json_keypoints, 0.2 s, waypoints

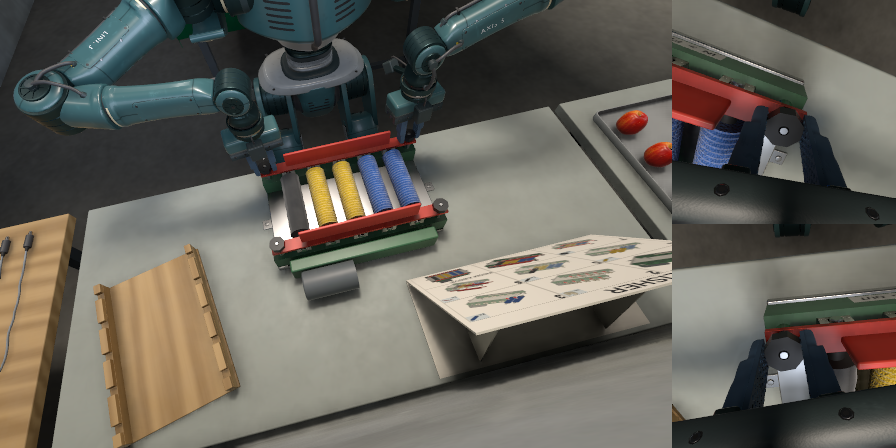R 289 -175 909, 0 0 -100, -12 99 0, 29. L 290 169 910, 0 0 -100, -14 99 0, 29. Base. Camera 779 -83 1491, -46 5 -89, 23 97 -7
{"right": {"points": [288.6, -174.4, 1028.7, 291.6, -198.7, 908.7, 285.6, -150.3, 908.7]}, "left": {"points": [289.6, 169.5, 1029.6, 286.6, 193.6, 909.6, 293.2, 145.3, 909.6]}, "base": [0.0, 0.0, 0.000]}

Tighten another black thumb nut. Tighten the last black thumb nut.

{"right": {"points": [288.8, -174.5, 1028.9, 282.4, -192.4, 908.9, 295.0, -156.9, 908.8]}, "left": {"points": [290.4, 170.2, 1029.7, 297.0, 187.8, 909.7, 284.3, 152.3, 909.7]}, "base": [0.1, 0.0, 0.000]}
